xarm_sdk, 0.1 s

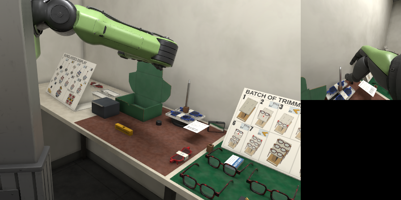R 391 -588 326, 41 -58 -71, -38 -81 45, 22, tips 15 21 124, 15 72 126, 6 43 74, -10 40 66. Base. Camera -772 -302 578, 92 -18 -34, -16 -98 7
arm.set_servo_cartesian([391.5, -588.1, 325.8, 147.8, -33.2, -5.8])
arm.set_gripper_position(190)
arm.move_thumb(15.0, 21.3, 124.0)
arm.move_index(14.9, 72.3, 125.7)
arm.move_middle(6.1, 43.3, 74.1)
arm.move_ring(-10.0, 40.2, 65.9)
base.move(0.0, 0.0, 0.0)

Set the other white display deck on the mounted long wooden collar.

arm.set_servo_cartesian([391.1, -535.3, 330.6, 147.5, -32.8, 3.9])
arm.set_gripper_position(189)
arm.move_thumb(14.9, 21.4, 124.0)
arm.move_index(14.7, 72.1, 125.6)
arm.move_middle(6.5, 44.0, 73.7)
arm.move_ring(-10.0, 40.4, 65.8)
